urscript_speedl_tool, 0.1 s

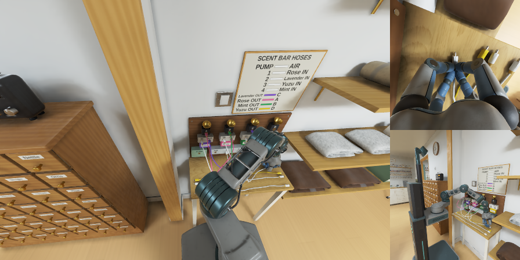R 503 790 520, 17 98 8, -33 13 -93, 6, tips 0 -15 156, 15 0 156, 0 11 158, -11 0 158. Base. Camera 810, 0 66 75, 100 0 0

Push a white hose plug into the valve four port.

speedl(in_tool([-0.003, 0.004, -0.027, 0.08, 0.07, 0.00]), a=5)
rq_move(255)
set_thumb([0.000, 0.010, -0.005])
set_index([-0.010, 0.000, -0.010])
set_middle([0.000, -0.005, -0.010])
set_ring([0.005, 0.000, -0.010])
set_base([0.000, 0.000, 0.00])
